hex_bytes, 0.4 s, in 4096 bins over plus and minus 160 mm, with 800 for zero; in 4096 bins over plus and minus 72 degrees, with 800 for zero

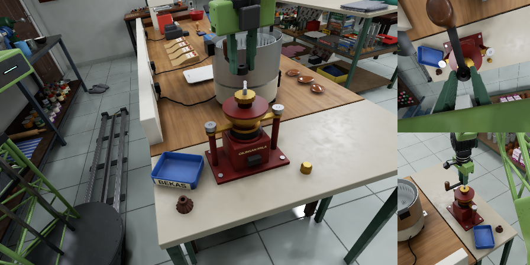R 69 194 441, 0 100 0, 97 0 24, 27. Base. Camera 461, -8 62 78, 99 13 0

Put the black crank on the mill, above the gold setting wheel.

79381F84E800800800D46800800800
